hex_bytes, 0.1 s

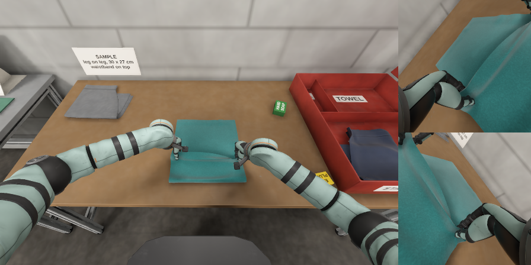R 159 630 381, 0 100 0, -22 0 98, 0, tips 13 30 105, 18 42 106, 3 41 106. L -90 630 387, 1 96 -28, -17 -27 -95, 0, tips 14 -30 105, 18 -43 106, 4 -37 104. Base. Head 0 49. Camera 1466, 0 78 63, 100 0 0

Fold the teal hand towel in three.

80182B805800800800FFF8008008008008008008008008007F67DA7FF7E8812804FEF800800800800800800800800800800800800800800
